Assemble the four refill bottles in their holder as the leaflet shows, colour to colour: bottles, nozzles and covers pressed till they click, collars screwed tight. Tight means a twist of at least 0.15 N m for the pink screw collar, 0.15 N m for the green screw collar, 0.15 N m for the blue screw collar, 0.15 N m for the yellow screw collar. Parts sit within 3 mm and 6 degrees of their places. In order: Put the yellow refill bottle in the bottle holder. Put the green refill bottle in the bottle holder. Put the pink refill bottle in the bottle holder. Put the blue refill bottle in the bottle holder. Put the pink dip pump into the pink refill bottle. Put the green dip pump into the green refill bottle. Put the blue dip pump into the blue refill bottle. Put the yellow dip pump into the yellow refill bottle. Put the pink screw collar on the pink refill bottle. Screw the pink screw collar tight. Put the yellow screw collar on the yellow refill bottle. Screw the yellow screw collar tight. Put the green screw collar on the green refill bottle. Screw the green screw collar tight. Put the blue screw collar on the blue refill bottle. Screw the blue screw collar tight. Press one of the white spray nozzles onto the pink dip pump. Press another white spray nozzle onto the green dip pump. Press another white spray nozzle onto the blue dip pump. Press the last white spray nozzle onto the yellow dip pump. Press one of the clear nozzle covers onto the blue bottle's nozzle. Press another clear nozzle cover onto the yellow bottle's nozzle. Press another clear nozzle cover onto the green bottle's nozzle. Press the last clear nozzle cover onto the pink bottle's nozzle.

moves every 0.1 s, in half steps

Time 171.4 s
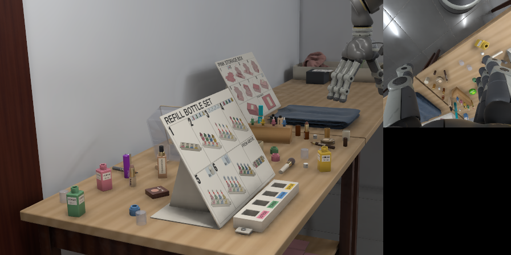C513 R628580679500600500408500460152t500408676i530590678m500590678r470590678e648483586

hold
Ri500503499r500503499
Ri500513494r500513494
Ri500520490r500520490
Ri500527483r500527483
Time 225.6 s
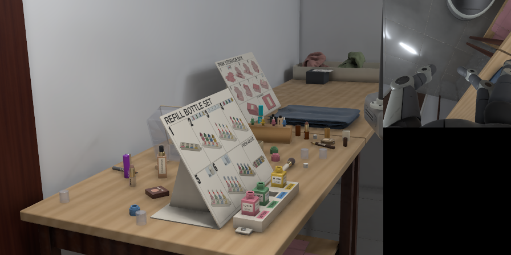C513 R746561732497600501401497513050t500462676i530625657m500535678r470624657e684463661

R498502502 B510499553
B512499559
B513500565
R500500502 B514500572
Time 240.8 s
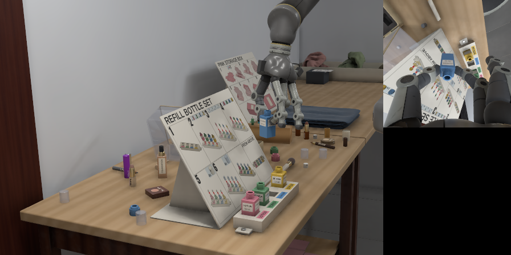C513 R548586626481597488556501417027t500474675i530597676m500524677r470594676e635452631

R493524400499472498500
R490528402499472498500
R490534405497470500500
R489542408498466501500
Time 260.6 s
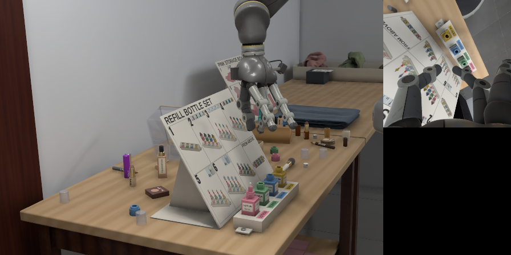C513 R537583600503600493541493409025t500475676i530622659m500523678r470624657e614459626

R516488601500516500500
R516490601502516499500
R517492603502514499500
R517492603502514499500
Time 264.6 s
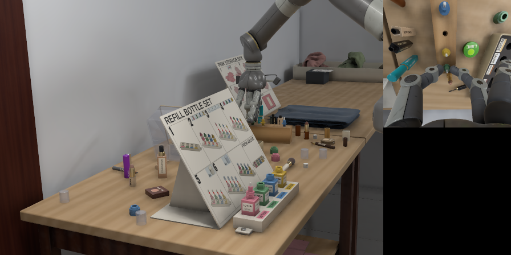C513 R551613751498600495458494409012t500480676i530621661m500516678r470625657e600492685

Rt500505500m500495500
R500500500t500505500m500495500
Rt500502499m500496498r500499501
Rt500506497i500501499m500489495r500496503
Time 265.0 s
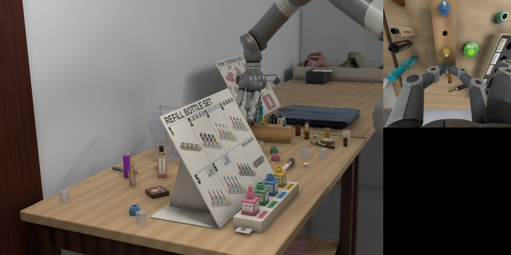C513 R551613751498600495458494409008t500483676i530621661m500514678r470625657e600492685

R500498500t500510495i500497503m500483492r500492507
R500476500i500493505r500493506
R500450500t500511496i500492506m500483493r500492506
R500428497i500492506r500492506
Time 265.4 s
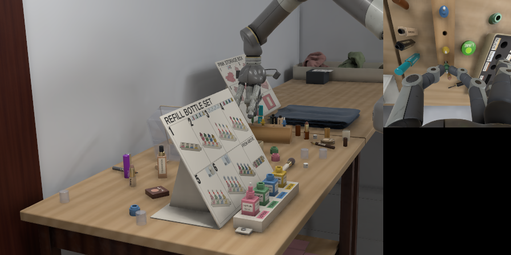C513 R551606751497600495458494409006t500484675i530613667m500512678r470615665e601490684

R501418492500496500500i500492505r500492506
R501430466500490500500i500494504r500492505
R501452435500484500500
R500468412499482498500i500496502r500497502e514448442
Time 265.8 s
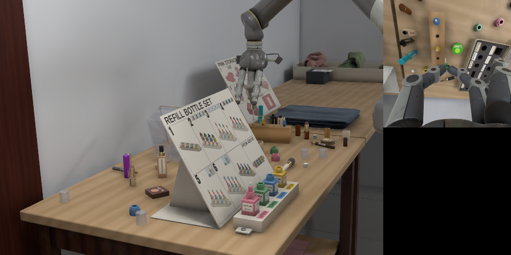C513 R551592740497600495466494406006t500484675i530606671m500512678r470606671e606479676

R501476403499482498500i500497502r500495503
R501482401499484498500
R501484401499484498500i500497501r500497501
R499488398499484498500i500499500r500498501
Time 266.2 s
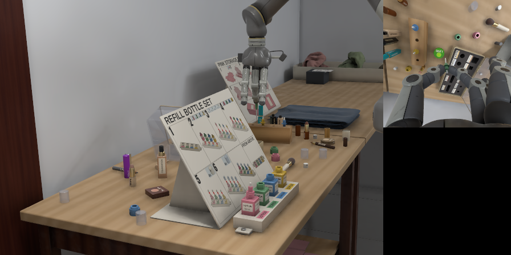C513 R551588718498600495479495402006t500484675i530602674m500512678r470602674e610469663

R499490398499486498500i500499500r500498501
R497490399500486500500i500497501r500496502
R497490399500484500500
R497492399499484498500i500496502
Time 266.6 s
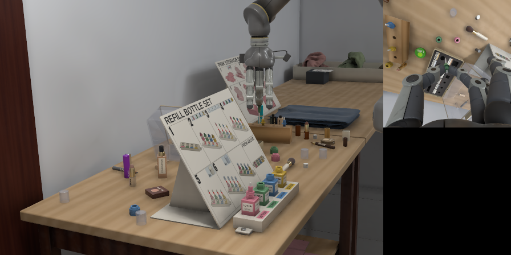C513 R550586695499600495491495401006t500484675i530599675m500512678r470598675e616462652

R497494399499486498500i500495502r500498500
R496496400497486500500
R494496399497484500500r500498501
R494496399499484498500
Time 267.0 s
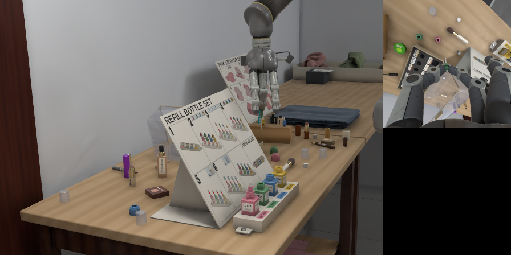C513 R549585672500600495502495400006t500484675i530594676m500512678r470596676e621458643

R493496400500484500500
R492498398498484501500
R492498398499484498500
R492498398499484498500
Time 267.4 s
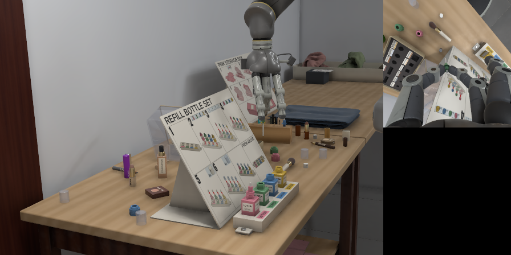C513 R548585649501600495515495401006t500484675i530594676m500512678r470595676e624456637

R492500398497484500500
R490500400498482501500
R487502399500482500500
R486502398500484500500
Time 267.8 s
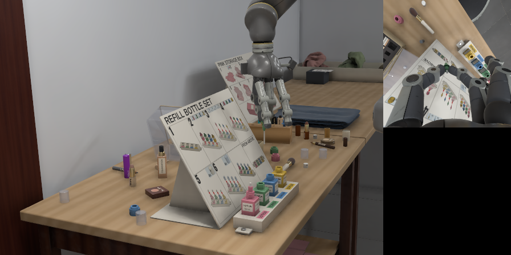C513 R545585626502600495528495404006t500484675i530594676m500512678r470595676e623455632

R486502398497482500500e484506474
R486502401497482500500
R486504401500482500500
R484506402500480500500
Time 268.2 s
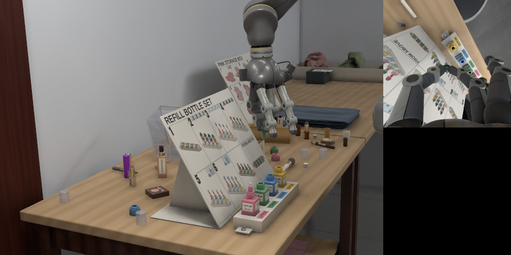C513 R542586604503600496541495409006t500484675i530594676m500512678r470595676e618457626

R483508400498480501500
R483508400498478501500
R483510403498476501500
R483514410498476501500
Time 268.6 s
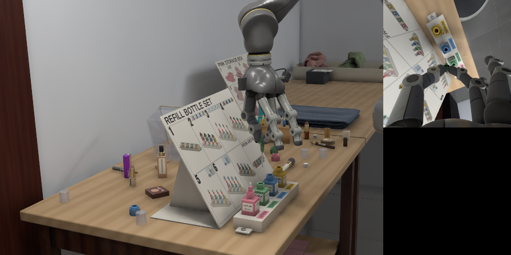C513 R538588582503600496557495418006t500484675i530594676m500512678r470595676e610461620

R483518423498478501500
R489516449498482501500
R496514473500486500500
R498508491498492501500
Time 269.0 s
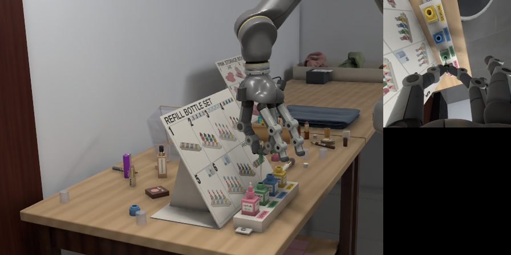C513 R536592572504600497567495426006t500484675i530594676m500512678r470595676e603466616

R499502498
hold
hold
R500502503499500498500
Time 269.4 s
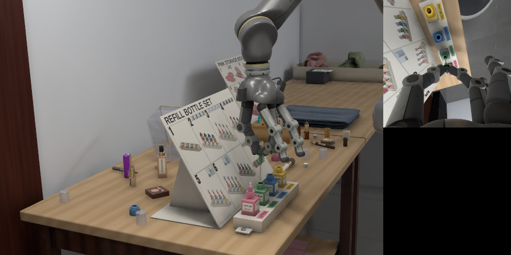C513 R536592572503600496567494426006t500484675i530594676m500512678r470595676e603466616

R498506504497500497500
R500516503
R501528502
R501538502
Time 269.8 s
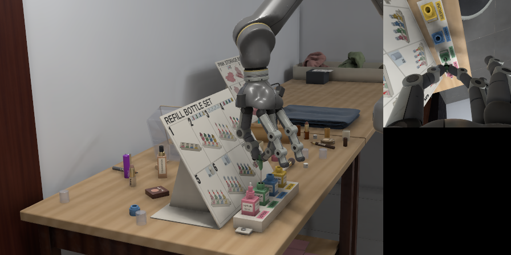C513 R536597572505600495567493426006t500484675i530594676m500512678r470595676e601467617

R500542500
R500542500e480516488
R500540500e483514488
R500532500
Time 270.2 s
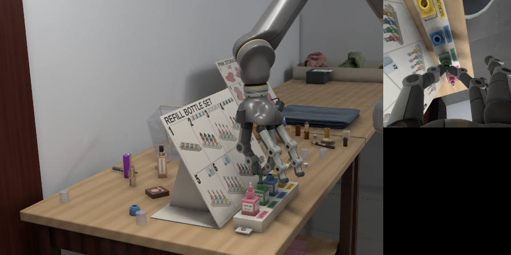C513 R536606572505600495567493426006t500484675i530594676m500512678r470595676e596471615

R501524502
R501518502
R502514499
R500510500
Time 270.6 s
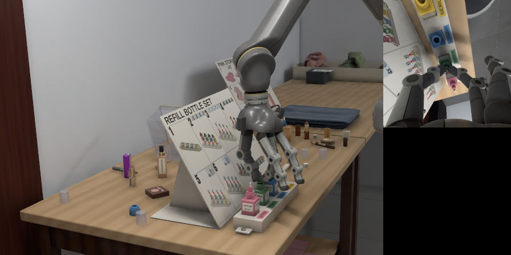C513 R536610572505600495567493426006t500484675i530594676m500512678r470595676e594473614

R501506502
R501502502
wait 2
R500502500t500505498m500491497
Rt500499500m500499500
Rt500498500m500501500
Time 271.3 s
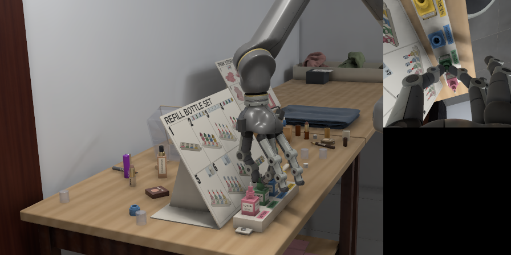C513 R536610572505600495567493426008t500482676i530594676m500514678r470595676e593473614

Rt500497500m500503500
Rt500496500m500504500
Rt500493500i500509496m500508500r500508496
Rt500493500i500517491r500517491
Rt500497500i500517490r500517490
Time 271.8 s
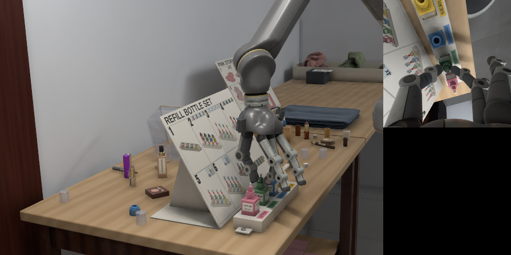C513 R536611572505600495567493426021t500476676i530603673m500520678r470603673e593473614

Rt500499500i500516489r500514491
R500490500i500514490r500507495
R500468500i500510492r500508494
R500452510500504500500i500507495
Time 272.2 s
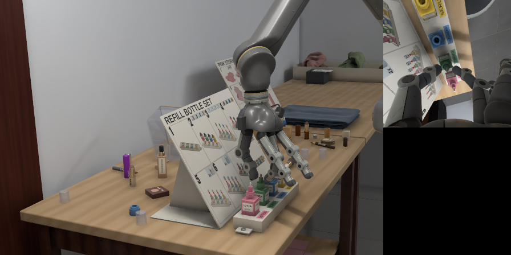C513 R536608572505600495567493426024t500475676i530621660m500522678r470617664e595472615

R505454532500512500500r500506495
R510464556500520500500r500505495
R512472581500524500500r500505495
R516478595502524499500r500504496
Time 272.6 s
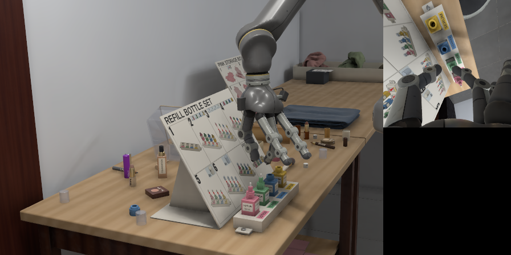C513 R538599584503600494556493417024t500475676i530624657m500522678r470620661e603465620

R519484598502520499500r500503497
R517488597499520498500r500503497
R517490600500520500500
R519492598502518499500r500503497
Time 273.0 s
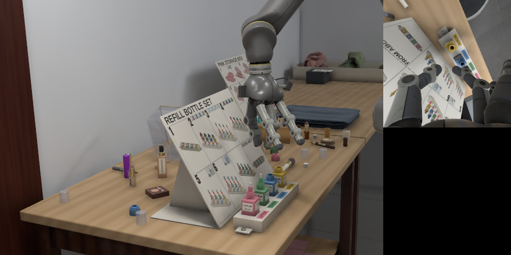C513 R542596606502600493542493410024t500475676i530624657m500522678r470619662e611460628

R520494597502518499500r500503497
R519496598502518499500r500503497
R520496600502516499500r500503497e521492516
R521496599502516499500r500505496
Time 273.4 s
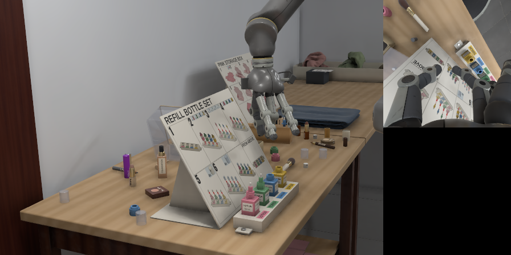C513 R546595629502600493530493405024t500475676i530624657m500522678r470616664e617458633

R520496597500516500500
R521498599500518500500r500506495
R523498598502518499500r500505496
R525498596503516500500r500504496
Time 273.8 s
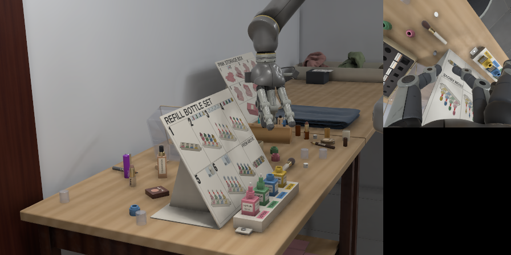C513 R551594650501600493516493402024t500475676i530624657m500522678r470622660e620457639

R523500598503516500500
R524502599502516499500
R525502596502516499500
R525502596500516500500
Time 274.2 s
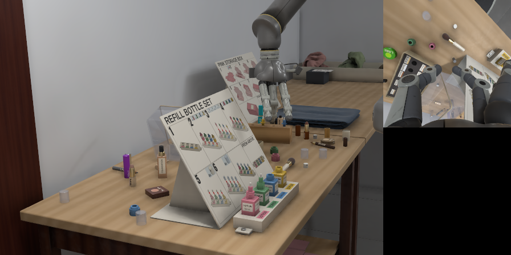C513 R557594672500600493504493400024t500475676i530624657m500522678r470624657e621458645

R527504597500516500500
R529504598503516500500
R527504597503516500500
R529506595502518499500
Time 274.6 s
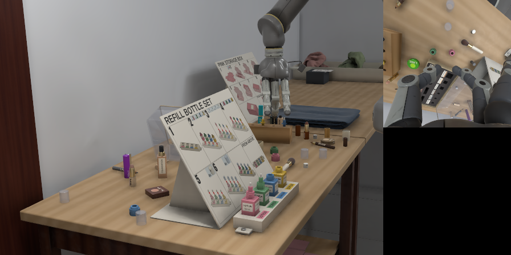C513 R563595694499600494492494401024t500475676i530624657m500522678r470624657e621460653

R529508595500518500500e488516533
R530508594501516502500e489516534
R532510593503516500500
R533512594502518499500
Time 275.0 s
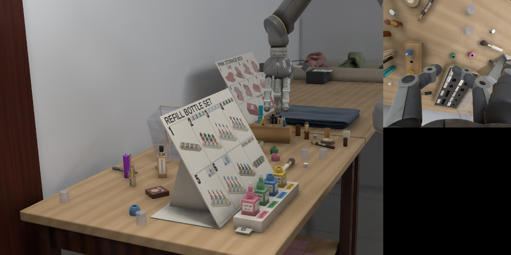C513 R570597715499600494478494403024t500475676i530624657m500522678r470624657e618464662

R533516594502520499500
R532518590503520500500
R529522580501518502500
R522526562501516502500
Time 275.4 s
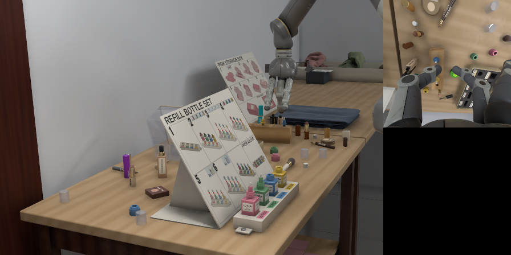C513 R577601735498600494464494407024t500475676i530624657m500522678r470624657e617470673

R515524537502514499500
R507516515502510499500
R501508504
hold
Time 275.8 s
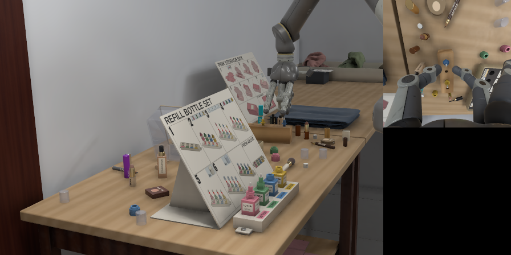C513 R579605740498600494457494410024t500475676i530624657m500522678r470624657e616474677

hold
hold
R500510497
R502524499m500499500
